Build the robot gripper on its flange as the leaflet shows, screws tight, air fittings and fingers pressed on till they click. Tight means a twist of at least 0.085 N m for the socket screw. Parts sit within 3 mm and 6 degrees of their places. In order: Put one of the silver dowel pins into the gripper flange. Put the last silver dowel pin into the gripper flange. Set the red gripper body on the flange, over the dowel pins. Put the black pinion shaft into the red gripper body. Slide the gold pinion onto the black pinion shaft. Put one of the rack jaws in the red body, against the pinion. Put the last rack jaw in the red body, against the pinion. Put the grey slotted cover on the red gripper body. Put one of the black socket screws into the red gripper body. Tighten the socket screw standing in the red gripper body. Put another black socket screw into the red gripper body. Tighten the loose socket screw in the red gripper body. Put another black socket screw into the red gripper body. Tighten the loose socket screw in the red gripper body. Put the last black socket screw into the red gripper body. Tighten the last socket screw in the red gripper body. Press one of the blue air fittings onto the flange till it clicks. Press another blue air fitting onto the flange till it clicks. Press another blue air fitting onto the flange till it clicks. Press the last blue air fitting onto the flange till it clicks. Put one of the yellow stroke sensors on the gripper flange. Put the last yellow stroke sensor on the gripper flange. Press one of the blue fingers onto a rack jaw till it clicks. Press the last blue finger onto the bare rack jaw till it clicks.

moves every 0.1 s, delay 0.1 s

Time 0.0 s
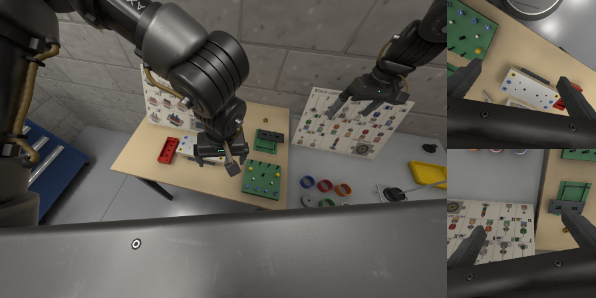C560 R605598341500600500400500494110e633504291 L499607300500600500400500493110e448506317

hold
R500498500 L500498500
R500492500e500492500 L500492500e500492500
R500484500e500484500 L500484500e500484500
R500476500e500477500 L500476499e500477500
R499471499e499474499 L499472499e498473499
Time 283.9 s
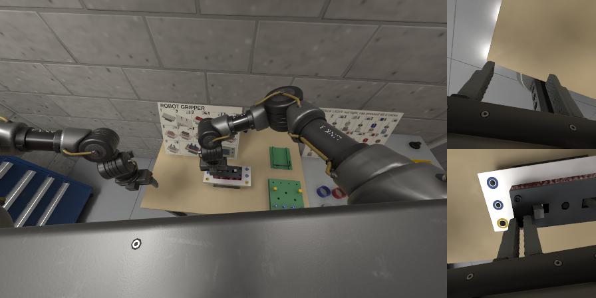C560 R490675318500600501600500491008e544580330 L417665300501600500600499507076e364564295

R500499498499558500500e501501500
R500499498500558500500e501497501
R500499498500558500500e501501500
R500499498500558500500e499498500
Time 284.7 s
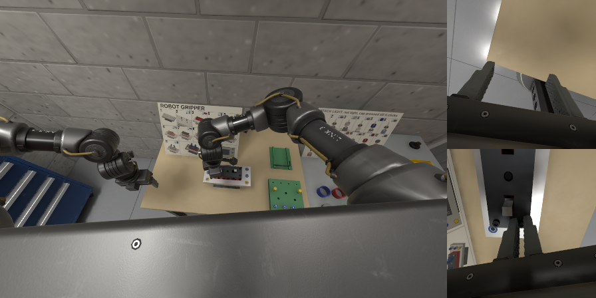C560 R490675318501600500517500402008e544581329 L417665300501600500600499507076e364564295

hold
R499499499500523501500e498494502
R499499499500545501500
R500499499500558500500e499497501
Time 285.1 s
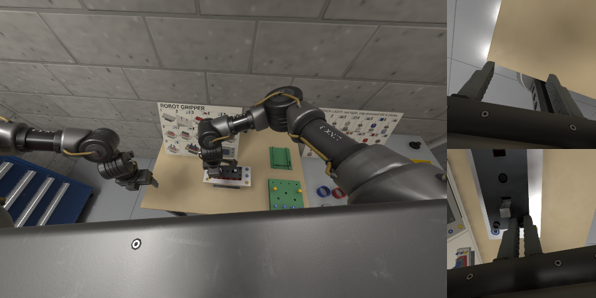C560 R490675318500600501489501401008e543580330 L417665300501600500600499507076e364564296

R500499499499557500500e501500500
R500499499499538500500
R500499499500517500500
hold
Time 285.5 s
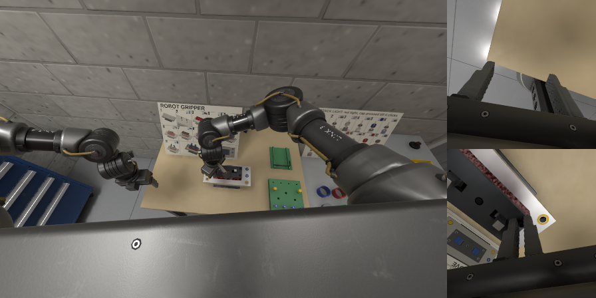C560 R490675318500600500440500420009e544581330 L417665300501600500600499507076e364564295

hold
R500499499500500500500
hold
R500499499500511500500
R500499499500532501500
R500499499500537501500
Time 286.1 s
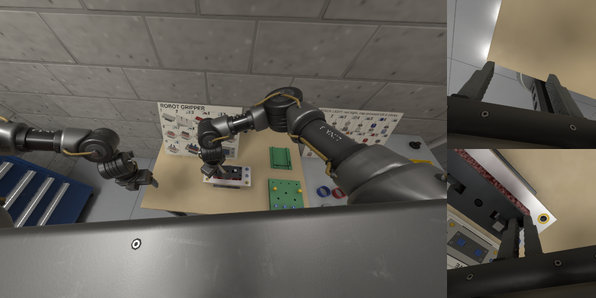C560 R490675318501600500432501426009e544582329 L417665300501600500600499507076e364564295

R500499499500524500500
hold
hold
hold
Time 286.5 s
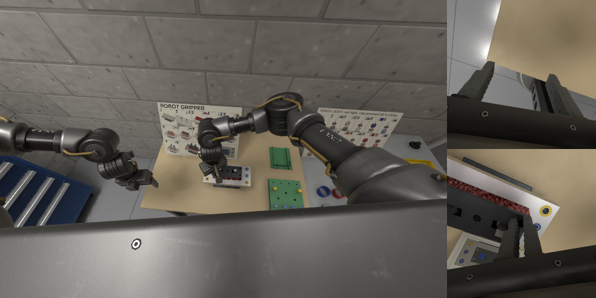C560 R490675318500600500414501449008e545584329 L417665300501600500600499507076e364564296

R500499499500512501500e499494502
R500499499500522501500e498492503
R500499500500519500500
hold
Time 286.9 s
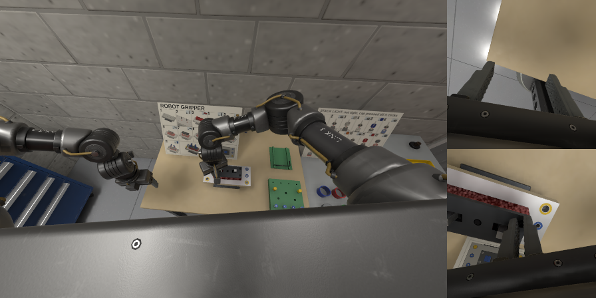C560 R490675318500600501408500461008e545582329 L417665300501600500600499507076e364564296

hold
hold
R500499500500500500510
R500499500500500500505
hold
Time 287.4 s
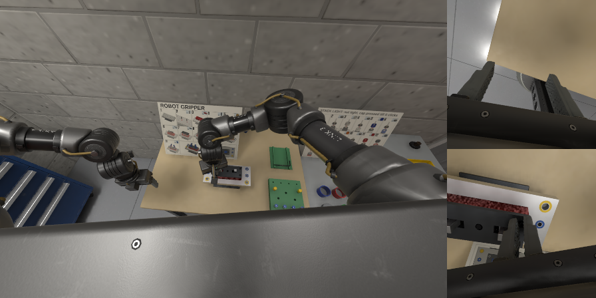C560 R490674318500600500405500468010e544582329 L417665300501600500600499507076e364564296

R500500500
R500500500500497500500
R500500500500481500500
R500500500500463500500
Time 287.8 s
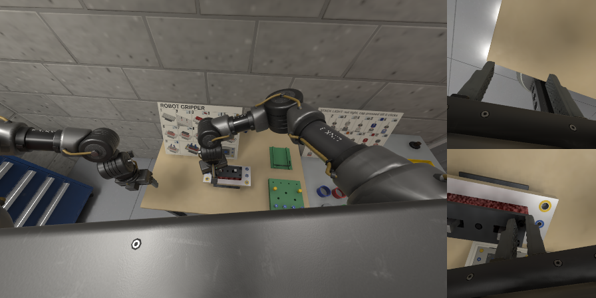C560 R490674318500600500406500465013e544581330 L417665300501600500600499507076e364564296

R500500500500451500500e495486503
R500500500500448500500
R500499500500449500500
R500500499500449500500e494485503
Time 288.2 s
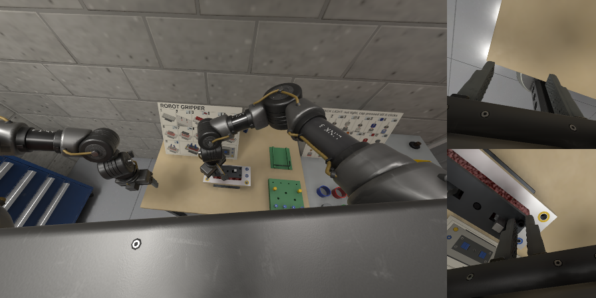C560 R490675318500600500439501420013e542578330 L417665300501600500600499507076e364564296

R500500500500449500500
R501500500500449500500
R500499500499449500500
R501499500500449500500e498493501
